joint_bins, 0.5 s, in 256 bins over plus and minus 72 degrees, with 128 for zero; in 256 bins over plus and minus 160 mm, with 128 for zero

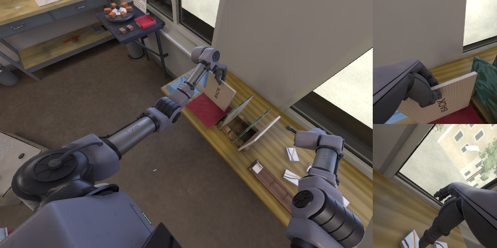R joints 70 3 8 137 33 -136, 805 -288 150, 24 -27 -93, 88 -34 32, 96, tips 15 -12 123, 26 105 124, 5 106 125, -16 106 122, -40 102 103. L joints 57 9 51 33 -72 -5, 744 260 231, -1 -39 -92, -99 12 -4, 4, tips 15 -32 124, 21 -51 126, 5 -52 125, -12 -43 55, -28 -41 50. Torso joints 526. Base. Camera 204 41 797, 31 29 -91, 68 -73 0

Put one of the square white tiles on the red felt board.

128 128 129 128 128 128 255 128 128 128 128 128 128 128 128 128 128 128 128 128 128 128 93 134 176 139 142 132 0 128 128 128 128 128 128 128 128 128 128 128 128 128 128 128 128 128 128 128
